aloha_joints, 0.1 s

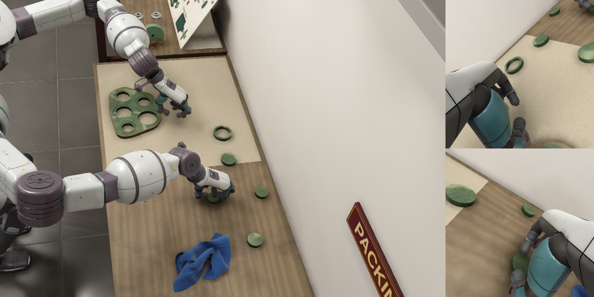R joints -21 119 48 93 77 -47 47, 854 -469 12, 0 0 -100, 99 -15 0, 20, tips 25 29 134, 26 84 136, 9 54 83. L joints 131 27 -90 104 62 -72 62, 778 -89 45, 0 -1 -100, -94 34 0, 13, tips 24 -35 133, 26 -82 135, 9 -55 93. Torso joints 266. Base. Camera 490 -1455 1456, 23 62 -75, 97 -24 10
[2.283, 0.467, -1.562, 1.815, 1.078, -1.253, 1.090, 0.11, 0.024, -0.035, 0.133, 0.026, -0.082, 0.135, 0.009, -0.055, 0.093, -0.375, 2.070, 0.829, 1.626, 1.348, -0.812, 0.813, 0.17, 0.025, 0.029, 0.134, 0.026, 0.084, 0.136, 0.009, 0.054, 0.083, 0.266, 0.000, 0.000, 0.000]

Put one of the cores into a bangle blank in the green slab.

[2.275, 0.392, -1.558, 1.664, 1.088, -1.230, 1.037, 0.11, 0.024, -0.034, 0.133, 0.025, -0.081, 0.135, 0.009, -0.055, 0.093, -0.338, 2.063, 0.832, 1.676, 1.343, -0.847, 0.832, 0.04, 0.025, 0.036, 0.131, 0.027, 0.073, 0.132, 0.009, 0.054, 0.079, 0.265, 0.000, 0.000, 0.000]
